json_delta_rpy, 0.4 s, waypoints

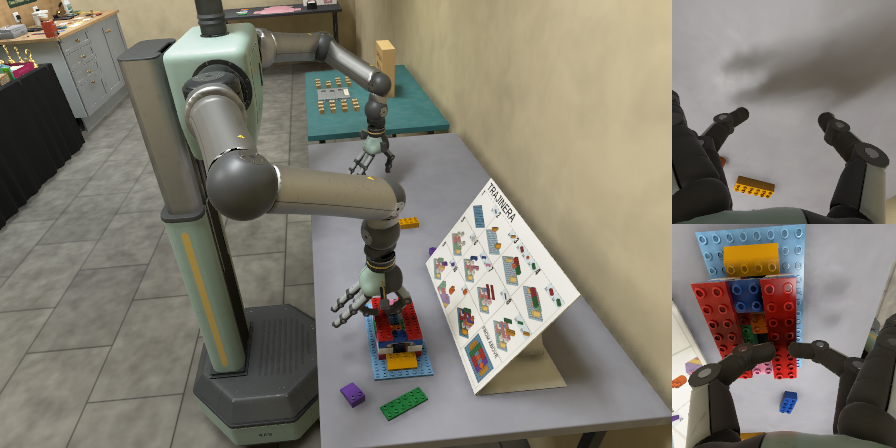R 381 -438 834, 0 0 -100, -100 -1 0, 12, tips 0 -17 128, 23 102 130, 0 12 129, -23 102 130. L 475 259 820, 0 1 -100, 92 39 0, 76, tips 0 48 145, 23 -102 129, 0 -46 146, -23 -101 131. Base. Camera 273 -1119 1558, 3 82 -57, 100 -7 -6

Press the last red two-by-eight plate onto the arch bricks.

{"right": {"position": {"x": -2.3, "y": -0.3, "z": -10.1}, "grip": 0.03, "thumb": {"thumb_x": 0.0, "thumb_y": 2.9, "thumb_z": 0.4}, "index": {"index_x": 0.0, "index_y": 1.2, "index_z": -0.6}, "middle": {"middle_x": 0.0, "middle_y": 1.2, "middle_z": 1.9}, "ring": {"ring_x": 0.0, "ring_y": 0.7, "ring_z": -0.5}}, "left": {"position": {"x": 0.2, "y": 0.0, "z": -0.2}, "rotation": {"roll": -0.1, "pitch": 0.0, "yaw": 0.0}, "thumb": {"thumb_x": 0.0, "thumb_y": 0.2, "thumb_z": 0.0}, "index": {"index_x": 0.0, "index_y": 0.5, "index_z": 0.6}, "middle": {"middle_x": 0.0, "middle_y": -0.4, "middle_z": 0.0}, "ring": {"ring_x": 0.0, "ring_y": -3.1, "ring_z": -3.0}}, "base": {"forward": 0.0, "left": -0.2, "turn_left": 0.0}}
